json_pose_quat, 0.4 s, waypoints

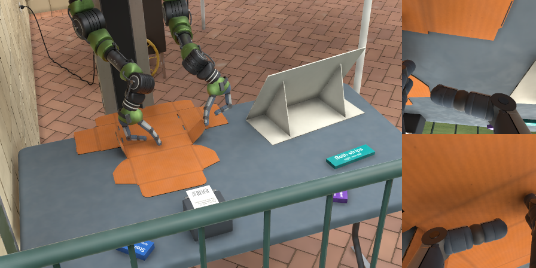R 611 -61 745, 32 10 -94, 28 94 19, 32, tips 0 27 116, 12 74 147, -12 77 144. L 616 271 793, 46 2 -89, -7 100 -2, 31, tips 0 -27 116, 12 -72 147, -12 -77 145. Base. Camera 2211 -246 1876, -80 21 -57, 29 96 -5
{"right": {"position": [0.611, -0.061, 0.745], "rotation": [0.154, 0.155, 0.973, 0.075], "gripper": 0.032, "thumb": [0.000, 0.027, 0.116], "index": [0.012, 0.074, 0.147], "middle": [-0.012, 0.077, 0.144]}, "left": {"position": [0.616, 0.271, 0.793], "rotation": [0.239, -0.037, 0.970, 0.001], "gripper": 0.031, "thumb": [0.000, -0.027, 0.116], "index": [0.012, -0.072, 0.147], "middle": [-0.012, -0.077, 0.145]}, "base": [0.000, 0.000, 0.000]}

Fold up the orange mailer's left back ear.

{"right": {"position": [0.610, -0.061, 0.740], "rotation": [0.151, 0.152, 0.975, 0.061], "gripper": 0.033, "thumb": [0.000, 0.027, 0.115], "index": [0.012, 0.076, 0.145], "middle": [-0.012, 0.077, 0.145]}, "left": {"position": [0.621, 0.215, 0.799], "rotation": [0.143, -0.025, 0.989, -0.041], "middle": [-0.012, -0.078, 0.145]}}
